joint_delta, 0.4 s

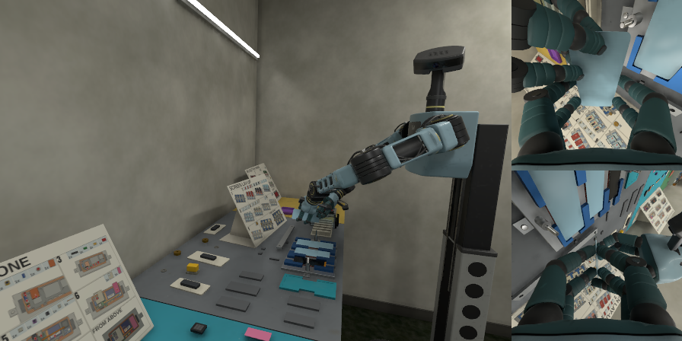R joints 51 45 -94 106 -2 -22 39, 480 -21 142, 56 63 -53, 0 65 76, 0, tips 19 -9 131, 19 7 131, -19 8 131, -19 -7 131. L joints 67 33 -100 87 70 -21 -23, 537 -3 138, 36 -62 -69, 1 75 -67, 52, tips 18 34 132, 19 -34 131, -19 -32 131, -19 32 131. Torso joints 833. Base. Camera 372 1243 521, 30 -94 -15, -95 -31 2

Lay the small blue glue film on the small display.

R500500500500500500500511t500495500i500508500m500506500r500493500 L500500500500500500500495t500499500i500503500m500500500r500500500 B500500500
